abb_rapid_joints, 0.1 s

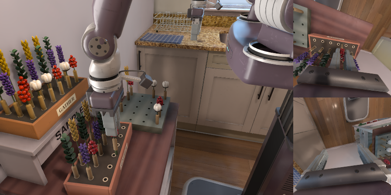R joints 26 2 37 123 0 18 -27, 285 -300 248, 0 0 -100, 0 100 0, 94. L joints 26 33 31 93 0 24 -15, 404 354 172, -1 -1 -100, -19 98 0, 17. Torso joints 914. Base. Camera 196 694 511, 27 -80 -54, -95 -32 -1
T_ROB_R: MoveAbsJ [26.5,2.0,36.8,123.0,0.1,18.3,-26.5], vmax, fine, tool0;
T_ROB_R: g_MoveTo 94.0;
T_ROB_L: MoveAbsJ [25.8,32.6,30.9,93.0,0.3,24.0,-15.3], vmax, fine, tool0;
T_ROB_L: g_MoveTo 17.1;
Set_torso [913.6];
Set_base [0.0,0.0,0.0];

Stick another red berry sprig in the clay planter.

T_ROB_L: MoveAbsJ [26.9,32.5,30.4,92.6,0.2,25.1,-16.3], vmax, fine, tool0;
T_ROB_L: g_MoveTo 15.7;
Set_base [-0.2,0.2,0.0];
